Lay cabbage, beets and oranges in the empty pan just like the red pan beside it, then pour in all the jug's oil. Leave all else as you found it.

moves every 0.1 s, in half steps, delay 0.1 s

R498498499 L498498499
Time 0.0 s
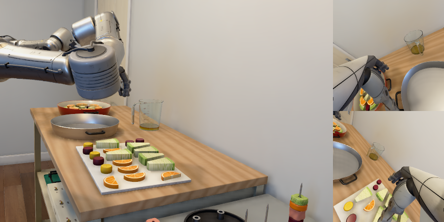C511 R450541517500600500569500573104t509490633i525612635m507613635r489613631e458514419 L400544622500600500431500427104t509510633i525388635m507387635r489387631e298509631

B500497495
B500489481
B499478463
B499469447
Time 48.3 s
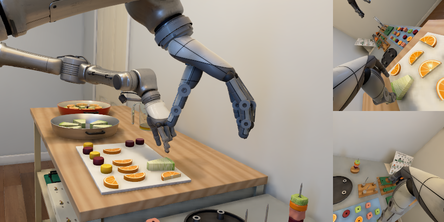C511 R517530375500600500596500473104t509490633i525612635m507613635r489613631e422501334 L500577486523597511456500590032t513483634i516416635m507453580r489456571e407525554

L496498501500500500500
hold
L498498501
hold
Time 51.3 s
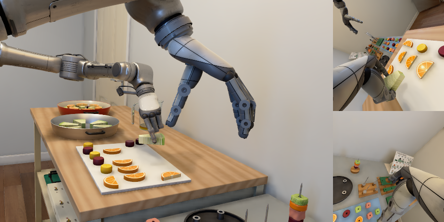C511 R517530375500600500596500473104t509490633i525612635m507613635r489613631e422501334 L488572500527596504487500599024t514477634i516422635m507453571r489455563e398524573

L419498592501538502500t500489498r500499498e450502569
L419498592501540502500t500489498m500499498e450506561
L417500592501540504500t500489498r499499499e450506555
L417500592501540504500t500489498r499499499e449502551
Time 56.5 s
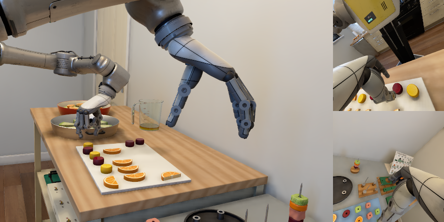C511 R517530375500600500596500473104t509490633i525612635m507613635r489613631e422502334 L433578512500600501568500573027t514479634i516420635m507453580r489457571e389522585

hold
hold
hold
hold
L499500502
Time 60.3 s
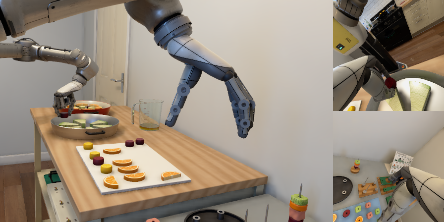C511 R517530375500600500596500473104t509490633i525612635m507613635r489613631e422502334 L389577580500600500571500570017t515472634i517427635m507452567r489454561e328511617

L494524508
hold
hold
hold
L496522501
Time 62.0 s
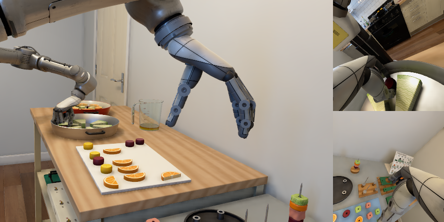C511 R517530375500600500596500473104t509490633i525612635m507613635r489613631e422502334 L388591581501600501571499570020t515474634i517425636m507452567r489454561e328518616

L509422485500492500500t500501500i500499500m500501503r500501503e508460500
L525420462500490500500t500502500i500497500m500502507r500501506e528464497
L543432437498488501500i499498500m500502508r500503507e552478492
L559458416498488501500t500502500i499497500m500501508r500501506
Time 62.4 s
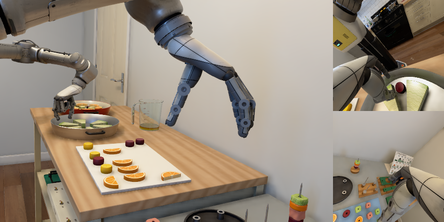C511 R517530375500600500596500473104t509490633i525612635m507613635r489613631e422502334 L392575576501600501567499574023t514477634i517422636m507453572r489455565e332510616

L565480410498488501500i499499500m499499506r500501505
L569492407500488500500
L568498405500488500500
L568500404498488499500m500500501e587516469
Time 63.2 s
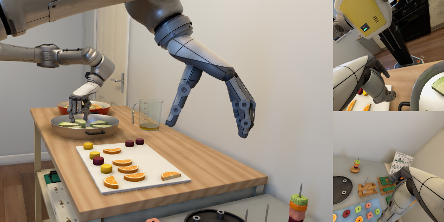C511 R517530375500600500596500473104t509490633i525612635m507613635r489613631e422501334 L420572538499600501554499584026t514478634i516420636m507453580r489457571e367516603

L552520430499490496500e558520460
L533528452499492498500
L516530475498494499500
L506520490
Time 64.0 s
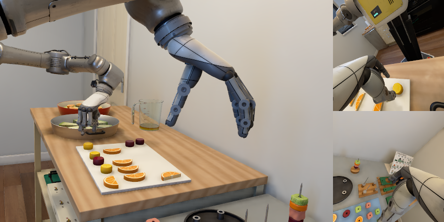C511 R517530375500600500596500473104t509490633i525612635m507613635r489613631e422502334 L430578525500600500548500588026t514478634i516420636m507453580r489457571e376521597

L498520501
L499542502
L499552502
L498550501t500499500i500502500
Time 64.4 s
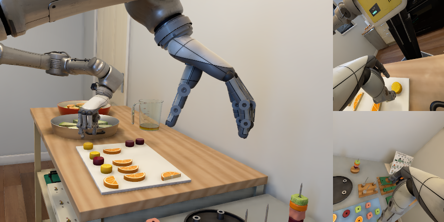C511 R517530375500600500596500473104t509490633i525612635m507613635r489613631e422502334 L430582525500600500548500588026t514478634i516420636m507453580r489457571e376523596

L496538499t501495500i500506500
L496528501
L496514501i500506500
L498506501t501497500i500506500
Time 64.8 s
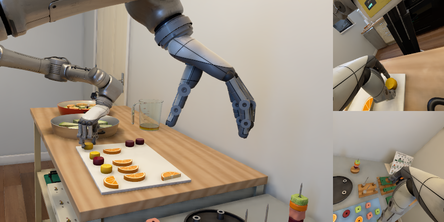C511 R517530375500600500596500473104t509490633i525612635m507613635r489613631e422502334 L430591525500600500548500588020t514475634i516424636m507453580r489457571e376529595

Lt500501500i500501500
L498496501t500496499i500505498
L496484501t501492498i501509497m500500497r500500497
L497468503500498500500t501488497i501511497e503476503
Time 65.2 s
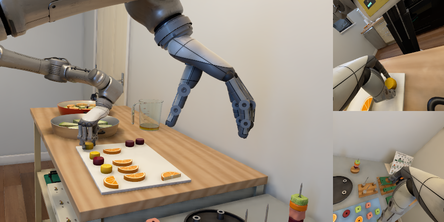C511 R517530375500600500596500473104t509490633i525612635m507613635r489613631e422502334 L430590525500600500548500588018t515474634i516427635m507453579r489457570e376529595

L495446505500492500500t501489498m500500496r500500497
L490428511500486500500t500489498m500500497r500500497
L480426534500480500500t500490498m500500497r500500497
L472432557500478500500t500490498m500500497r500500497
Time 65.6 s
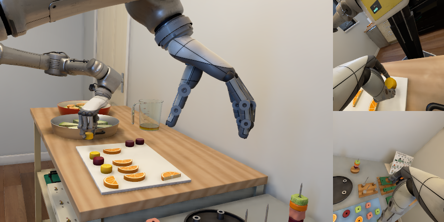C511 R517530375500600500596500473104t509490633i525612635m507613635r489613631e422501334 L430580526500600500542499591017t515473634i516427635m507453575r489456567e374523598

L463454578500476500500t500490498m500500497r500499497
L458474590498476501500t500490498m500500497r500499497e417474547
L455490595498478501500t500490498m500500497r500499497e408480545
L454498593500478500500t500490498m500500497e409482539
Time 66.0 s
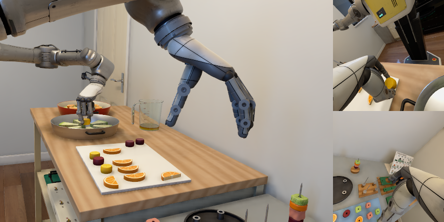C511 R517530375500600500596500473104t509490633i525612635m507613635r489613631e422502334 L422571543501600500526500597017t515473634i516427635m507453571r489456563e359516608

L454504593501478502500t500490498m500499497r500499498e413486531
L456510590501478502500t500490498
L461520581500478500500t500490498m500499499r500498499
L469530564500482500500t500490498
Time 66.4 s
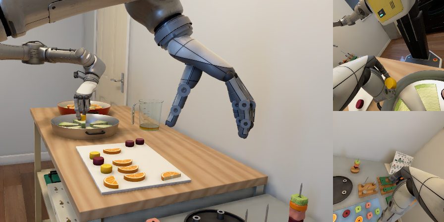C511 R517530375500600500596500473104t509490633i525612635m507613635r489613631e422502334 L414573561501600500510500599017t515473634i516427635m507452568r489455561e340513615

L480536541500486500500t500490498
L489534520502490499500t500490498
L495520505t500490498
Lt500489498
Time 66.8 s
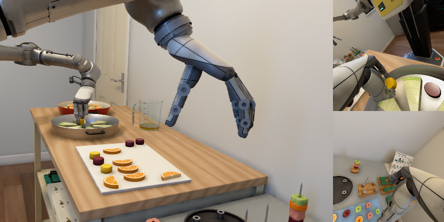C511 R517530375500600500596500473104t509490633i525612635m507613635r489613631e422502334 L410580569501600500500500600017t515473634i516427635m507452568r489453560e331515616

Lt500489498
Lt500490498
L496504501t500490498
L496524501499500502500t500490498
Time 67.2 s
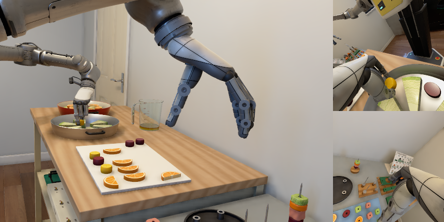C511 R517530375500600500596500473104t509490633i525612635m507613635r489613631e422502334 L410580568501600501500499600017t515473634i516427635m507452568r489453560e331515616

L496544501t500490498
L498550501t500490498e511526495
L498544501t500490498e509520496
L496532501t500490498e508512498
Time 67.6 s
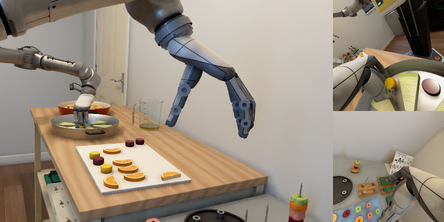C511 R517530375500600500596500473104t509490633i525612635m507613635r489613631e422502334 L410588569499600500500500600017t515473634i516427635m507452568r489453560e332519616

L496522501t499492498i501508498
L498508501t500497500i501503500
L498502501t500501500i500499500
hold
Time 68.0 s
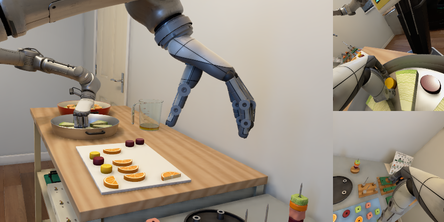C511 R517530375500600500596500473104t509490633i525612635m507613635r489613631e422502334 L410593568499600500500500600019t515474634i516426635m507452568r489453560e333521616

L498496501t500501500i500499500
L498482501t500501500i500499500
L498464501t500503500i500498500
L499440496500504500500i500498500m500500501
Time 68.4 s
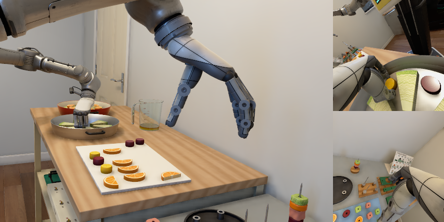C511 R517530375500600500596500473104t509490633i525612635m507613635r489613631e422502334 L410589569500600500500500600021t514475634i516425635m507452568r489453560e332519616

L502424485500506500500t500501500m500501506r500502505
L516420460500506500500t500502500i500497500r500503507
L528430435500506500500i500497500m500500507r500503507
L540454415500508500500i500497500m500500506r500501506e571490485
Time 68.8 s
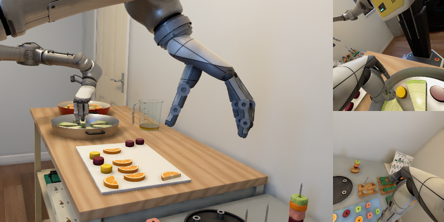C511 R517530375500600500596500473104t509490633i525612635m507613635r489613631e422502334 L413574561500600500505500600025t514478634i516421635m507453574r489456567e338514615

L543478406498508501500m500500506e581502479
L544492399498506501500r500500503e589512470
L543496398500506500500e590514466
L543498398499508498500e593514459
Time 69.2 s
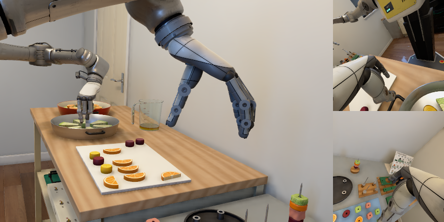C511 R517530375500600500596500473104t509490633i525612635m507613635r489613631e422501334 L423572541499600501510500600026t514478634i516420635m507453580r489457571e355515610

L544498399499508498500e588516456
L544498399499506498500e586514450
L544500399498506499500e587510444
L544498399498506499500
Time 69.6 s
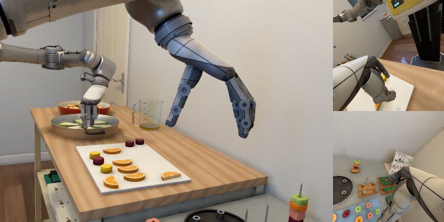C511 R517530375500600500596500473104t509490633i525612635m507613635r489613631e422502334 L433572520499600501515500599026t514478634i516420635m507453580r489457571e373517600

L544498399499508498500
L544500399499508498500
L544504401499506498500
L539512411499506498500e563512425
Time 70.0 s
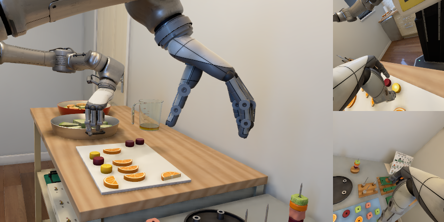C511 R517530375500600500596500473104t509490633i525612635m507613635r489613631e422502334 L442572499499600501520500598026t514478634i516420635m507453580r489457571e390519585

L532518425499506498500e551514433
L520526451e533516452
L510528475498502499500e516518473
L502518493
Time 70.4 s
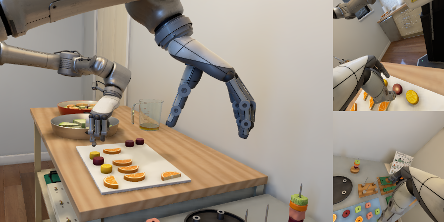C511 R517531375500600500596500473104t509490633i525612635m507613635r489613631e422501334 L447576488499600501523500597026t514478634i516420635m507453580r489457571e397520575

hold
hold
hold
L498520501501500498500
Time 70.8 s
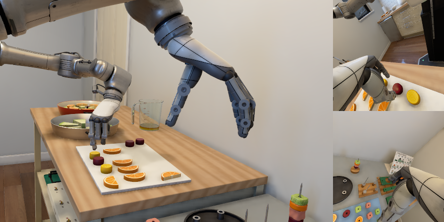C511 R517530375500600500596500473104t509490633i525612635m507613635r489613631e422501334 L448578487499600500523500597026t514478634i516420635m507453580r489457571e397522574

L498540501
L498552501499500498500
L499548502t500498500i500501500
L497538503t501495500i500505500
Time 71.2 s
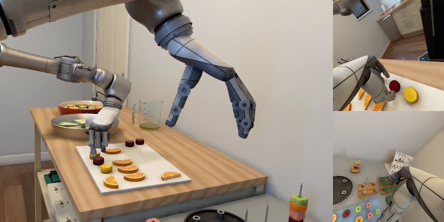C511 R517530375500600500596500473104t509490633i525612635m507613635r489613631e422501334 L448587487500600500523500597026t514478634i516420635m507453580r489457571e397528573

L496526501
L498514501t501496500i500505500
L498506501t501496500i500505500
Li500505500
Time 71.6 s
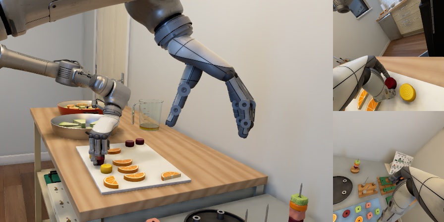C511 R517530375500600500596500473104t509490633i525612635m507613635r489613631e422501334 L448591487500600500523500597018t515473634i516425635m507453580r489457571e396530573

L496494501t499500500i500501500
L496482501t500496499i501505499m500500499r500500499
L496464501t500491498i501509498m500500496r500500497
L496440507500498500500t501488497i501511497e503462510
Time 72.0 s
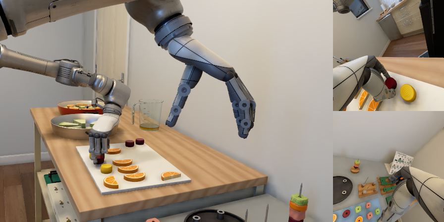C511 R517530375500600500596500473104t509490633i525612635m507613635r489613631e422501334 L448589487500600500523500597018t515473634i517426636m507453580r489457571e396530573

L492422519t501489497m500500497r500500497e497452519
L483422546500496500500t501488497i501511497m500500497r500500497e481456538
L476436575500494500500t501489498m500500497r500500497e461464558
L470460599t501489498m500500497r500500497e448474568
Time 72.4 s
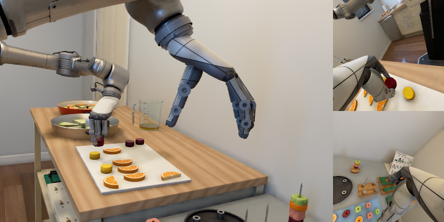C511 R517530375500600500596500473104t509490633i525612635m507613635r489613631e422501334 L446574496501600500520500598016t515472634i516427635m507453574r489456566e392519582

L468478608500496500500t501489498m500500497r500499497
L467494610501496502500t501488498m500500497r500499497
L465498611501494502500t501488498m500500497r500499497
L465500611501494502500t501488497m500500497
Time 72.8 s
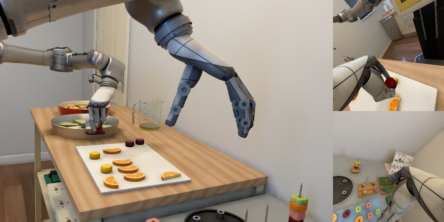C511 R517530375500600500596500473104t509490633i525612635m507613635r489613631e422502334 L439571518501600500517500599016t515472634i516427635m507453571r489455562e378518596

L465500611t501489497m500499497r500499498e432492549
L468500612501496502500t501489497e431490545
L468500612500494500500t501489497m500499499r500498499e436492538
L468500612500494500500t500489498e436494533
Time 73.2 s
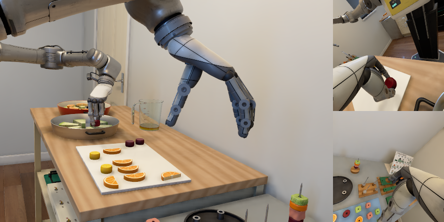C511 R517530375500600500596500473104t509490633i525612635m507613635r489613631e422502334 L434571538501600500514500599017t515472634i516427635m507452568r489454561e367516604

L467500610501496502500t500489498e441494528
L467500610501496502500t500489498e441492526
L467500610502496501500t500488497e442488524
L467500610502496499500t500488497
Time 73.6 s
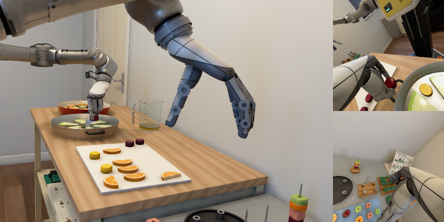C511 R517530375500600500596500473104t509490633i525612635m507613635r489613631e422502334 L427571563501600500510500599017t515472634i516427635m507452568r489453560e349514612

L467500610500494500500t500488497
L465500609501494502500t500489497
L467498608t500489497e465490509
L467498610502496501500t500489497e469488508
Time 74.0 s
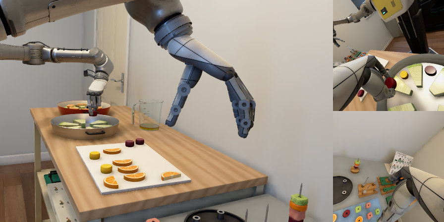C511 R517530375500600500596500473104t509490633i525612635m507613635r489613631e422502334 L420571586501600499507500600017t515472634i516427635m507452568r489453560e339513615

L469498610502494499500t500489498e476492504
L467504608t500489498e483500505
L466508606500496500500t500489498e492502500
L471522595501496502500t500488497e502510499
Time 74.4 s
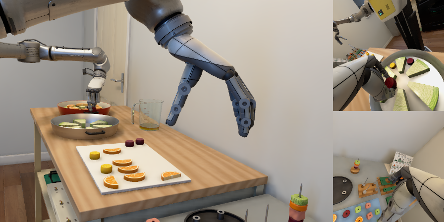C511 R517531375500600500596500473104t509490633i525612635m507613635r489613631e422501334 L414572605501600500504500600017t515472634i516427635m507452568r489453560e335511616

L479528578502496501500t500488497e508510498
L486542547502496501500t500488497
L494532522t500489497
L496522507t500489497
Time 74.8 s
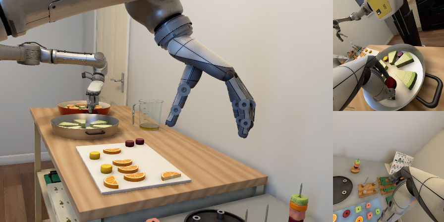C511 R517530375500600500596500473104t509490633i525612635m507613635r489613631e422502334 L411578619500600499501501600017t515472634i516427635m507452568r489453560e334514616

Lt500489497
Lt499488498
Lt499488498
Lt499488498
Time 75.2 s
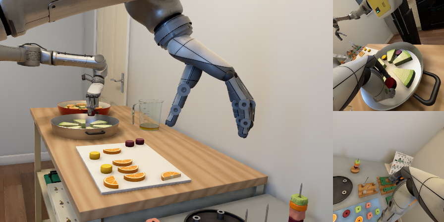C511 R517530375500600500596500473104t509490633i525612635m507613635r489613631e422502334 L410580619500600500501500600017t515472634i516427635m507452568r489453560e335515616

Lt499488497
L498498499t499488497
Lt499488497
L499498498t499489497
Lt499489497
Lt499488497
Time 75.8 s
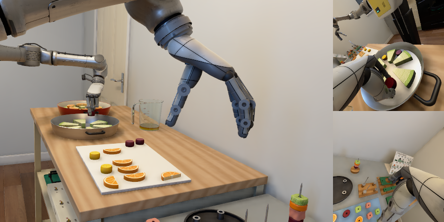C511 R517530375500600500596500473104t509490633i525612635m507613635r489613631e422502334 L411580619500600500501500600017t515472634i516427635m507452568r489453560e335515616

Lt499488497
L496512501t499488497
L494534502t499488497
L494550502t499488497
L496550501t499489497
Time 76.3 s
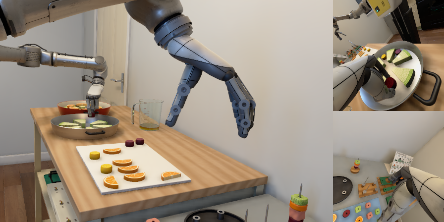C511 R517530375500600500596500473104t509490633i525612635m507613635r489613631e422502334 L411583619500600500501500600017t515472634i516427635m507452568r489453560e335517616

L498538501t499489497
L498526499t499488497
L498514499t499494499i501506499
L498506499t500500501i500500501
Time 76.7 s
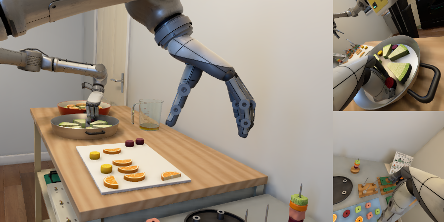C511 R517530375500600500596500473104t509490633i525612635m507613635r489613631e422502334 L410592619500600500501500600017t515472634i516427635m507452568r489453560e336522615

Lt500501500i500499500
L498498501
L498490501t500500499i500499499
L498476501t500501500i500499500
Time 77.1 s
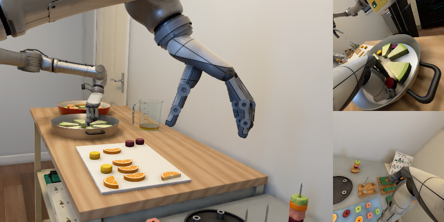C511 R517530375500600500596500473104t509490633i525612635m507613635r489613631e422502334 L410593619500600500501500600019t515474634i516425635m507452568r489453560e336522615

L499452498t499503500i500497500
L500432494e503464503
L511422479t499504500i500496500m500501505r500502505
L529422455500498500500i500498500m500501506r500503507
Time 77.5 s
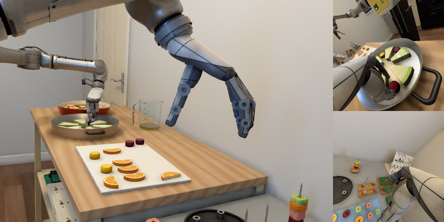C511 R517530375500600500596500473104t509490633i525612635m507613635r489613631e422501334 L411582619500600500501500600023t514476634i516422635m507452568r489453560e335515616

L545442434m500500508r500503507
L556462421m500500507r500501506
L560484414m500500506r500500504e553498488
L561494411r500500503
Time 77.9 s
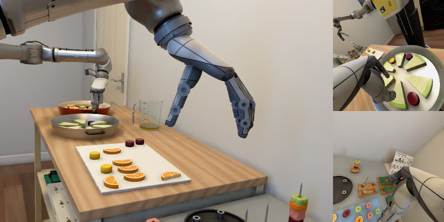C511 R517530375500600500596500473104t509490633i525612635m507613635r489613631e422501334 L419572607500600501500499600026t514479634i516420635m507452576r489457568e339513615

L562496413
L560498414499498498500
L560498414
L559498412e563510473
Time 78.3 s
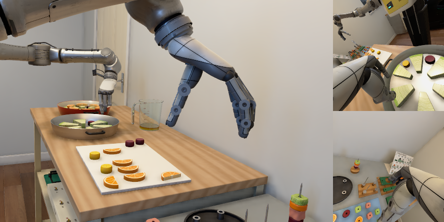C511 R517530375500600500596500473104t509490633i525612635m507613635r489613631e422502334 L433571589500600501499499600026t514479634i516420635m507453579r489457571e350514612

L561498411e568502469
L561500411498498499500
L559500412
L562496413
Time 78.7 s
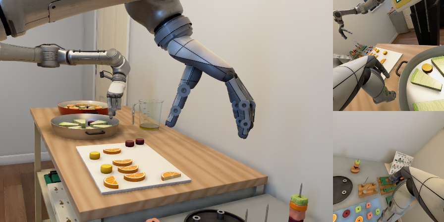C511 R517531375500600500596500473104t509490633i525612635m507613635r489613631e422502334 L447572569500600500498500600026t514479634i516420635m507453580r489457571e367516604

L560500414e572502452
L560502414499498498500
L555506419
L549516427
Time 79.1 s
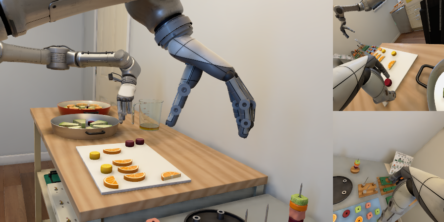C511 R517530375500600500596500473104t509490633i525612635m507613635r489613631e422502334 L459572553500600500498500600026t514479634i516420635m507453580r489457571e377516597

L536522447
L521528470
L509522487
L501512496
